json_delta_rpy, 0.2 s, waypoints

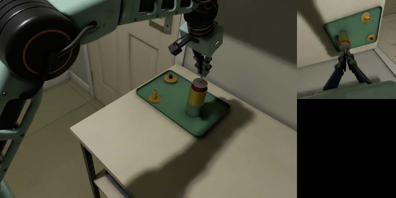R 698 -44 202, 41 0 -91, 0 100 0, 5. Base. Camera 141 -326 629, 54 49 -69, 71 -70 5

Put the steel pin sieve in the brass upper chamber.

{"arm": {"position": {"x": -0.6, "y": -0.1, "z": -19.9}, "rotation": {"roll": 0.1, "pitch": 0.3, "yaw": 0.0}, "grip": 0.00}, "base": {"forward": 0.1, "left": -0.1, "turn_left": 0.0}}
